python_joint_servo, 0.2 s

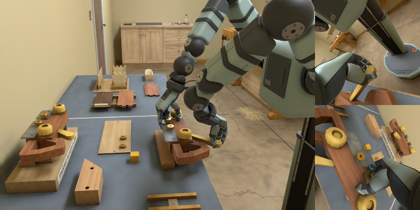R joints 143 -10 24 110 10 -9 1, 467 -31 949, -22 -9 -97, 92 31 -24, 33, tips 13 8 104, 12 71 106, 5 37 63, -8 33 55. L joints 131 20 29 115 6 -49 -129, 338 95 933, -3 -1 -100, 76 65 -3, 19, tips 15 -25 104, 20 -58 105, 2 -55 104, -10 -52 102. Torso joints 725. Base. Camera 599 818 1357, -10 -92 -37, -99 10 0
right.servo_j([2.499, -0.166, 0.422, 1.923, 0.167, -0.156, 0.018])
right.gripper.move(0.033)
right.move_thumb(0.013, 0.008, 0.104)
right.move_index(0.012, 0.071, 0.106)
right.move_middle(0.005, 0.037, 0.063)
right.move_ring(-0.008, 0.033, 0.055)
left.servo_j([2.288, 0.350, 0.502, 2.006, 0.105, -0.856, -2.247])
left.gripper.move(0.019)
left.move_thumb(0.015, -0.025, 0.104)
left.move_index(0.020, -0.058, 0.105)
left.move_middle(0.002, -0.055, 0.104)
left.move_ring(-0.010, -0.052, 0.102)
torso.move(0.725)
base.move(0.000, 0.000, 0.000)

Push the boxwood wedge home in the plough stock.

right.servo_j([2.472, -0.174, 0.419, 1.930, 0.162, -0.130, 0.017])
right.gripper.move(0.018)
right.move_thumb(0.014, 0.017, 0.104)
right.move_middle(0.005, 0.037, 0.065)
right.move_ring(-0.008, 0.034, 0.055)
left.servo_j([2.277, 0.341, 0.512, 1.971, 0.099, -0.864, -2.240])
left.gripper.move(0.004)
left.move_thumb(0.014, -0.062, 0.084)
left.move_index(0.016, -0.029, 0.093)
left.move_middle(0.004, -0.042, 0.099)
left.move_ring(-0.009, -0.047, 0.100)
